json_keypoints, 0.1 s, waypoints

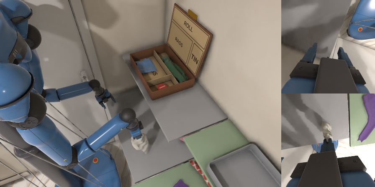R 428 -160 237, 15 0 -99, -1 -100 0, 4. L 344 223 122, 26 0 -97, -96 -9 -25, 71. Base. Camera 303 -669 1196, 20 63 -75, 93 -36 -5
{"right": {"points": [409.4, -160.5, 355.6, 428.0, -148.6, 237.0, 427.9, -172.1, 237.0]}, "left": {"points": [313.6, 222.2, 237.5, 300.4, 218.5, 109.9, 388.0, 226.5, 133.1]}, "base": [0.0, 0.0, 0.000]}

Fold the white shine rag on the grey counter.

{"right": {"points": [422.3, -177.9, 375.0, 443.3, -171.9, 256.3, 443.1, -197.5, 257.7]}, "left": {"points": [314.2, 222.5, 237.0, 301.1, 218.8, 109.4, 388.7, 226.8, 132.5]}, "base": [0.1, 0.2, 0.000]}
